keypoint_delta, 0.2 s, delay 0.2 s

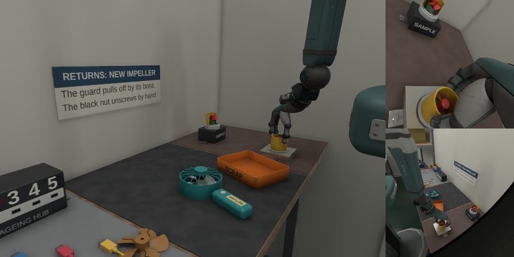R 292 246 837, -1 100 1, -23 -1 97, 46, tips 16 15 124, 22 76 126, 4 76 125. Camera 1111, 0 25 97, 100 -1 0

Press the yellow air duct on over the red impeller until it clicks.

R500505500496499516504499484t502535490i499477493m500488496
